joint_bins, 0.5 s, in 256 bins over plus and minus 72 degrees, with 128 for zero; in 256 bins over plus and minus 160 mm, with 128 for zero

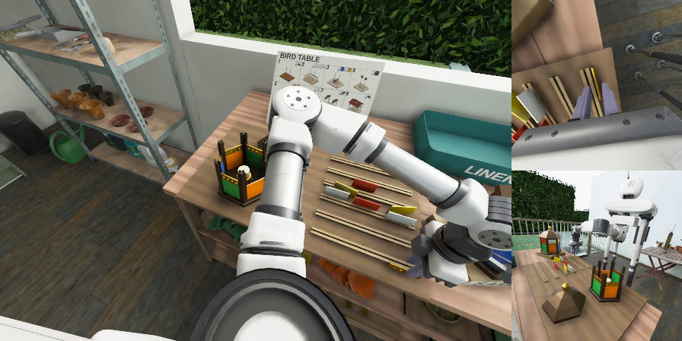R joints -6 103 94 125 81 79 -14, 459 -327 64, 0 0 -100, -97 24 0, 20. Torso joints 638. Base. Camera 247 14 577, 65 12 -75, 18 -98 0

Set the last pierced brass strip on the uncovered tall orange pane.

129 125 133 128 133 125 127 47 128 128 128 128
